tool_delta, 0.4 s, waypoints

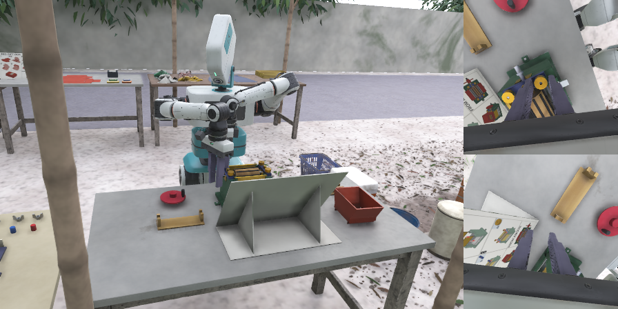R -30 551 1093, 0 100 0, -64 0 77, 32. L 7 573 1315, 0 100 0, 2 0 100, 32. Base. Camera 748, 2 37 93, 100 -5 0

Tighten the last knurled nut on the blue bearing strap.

R500500500500500500499 L500500504500500491469 B500500500
